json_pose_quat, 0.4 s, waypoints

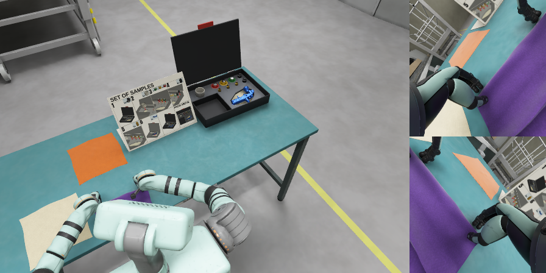R 540 -106 16, 0 0 -100, 100 8 0, 17, tips 13 25 104, 18 54 105, 4 55 105. L 558 89 13, 1 0 -100, -98 21 -1, 17, tips 13 -25 104, 18 -55 105, 4 -55 105. Base. Camera -223 5 1180, 57 -35 -75, -52 -85 0
{"right": {"position": [0.540, -0.106, 0.016], "rotation": [0.000, -0.679, -0.735, -0.002], "gripper": 0.017, "thumb": [0.013, 0.025, 0.104], "index": [0.018, 0.054, 0.105], "middle": [0.004, 0.055, 0.105]}, "left": {"position": [0.558, 0.089, 0.013], "rotation": [0.006, -0.630, 0.776, -0.003], "gripper": 0.017, "thumb": [0.013, -0.025, 0.104], "index": [0.018, -0.055, 0.105], "middle": [0.004, -0.055, 0.105]}, "base": [0.000, 0.000, 0.000]}

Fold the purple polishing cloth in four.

{"right": {"position": [0.541, -0.106, 0.014], "gripper": 0.006, "thumb": [0.014, 0.034, 0.102], "index": [0.018, 0.048, 0.104], "middle": [0.004, 0.052, 0.104]}, "left": {"position": [0.558, 0.089, 0.010], "gripper": 0.013, "thumb": [0.013, -0.028, 0.103], "index": [0.018, -0.054, 0.106], "middle": [0.004, -0.053, 0.105]}}
